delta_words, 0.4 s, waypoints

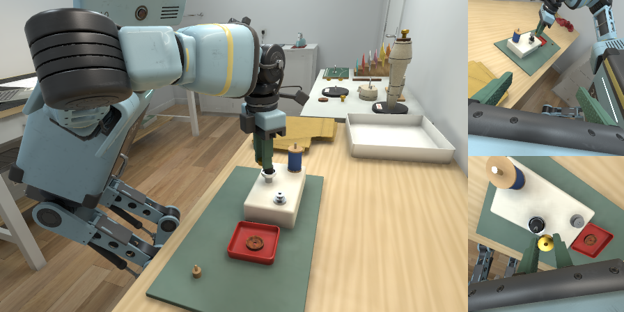R 48 289 542, 1 100 0, 38 0 -92, 25. L -9 139 966, -6 44 -89, -95 -29 -8, 110. Camera 420, -3 45 89, 100 6 0

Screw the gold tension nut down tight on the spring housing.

R right 13 up 2 away 20 ccw 6 close 25 L right 0
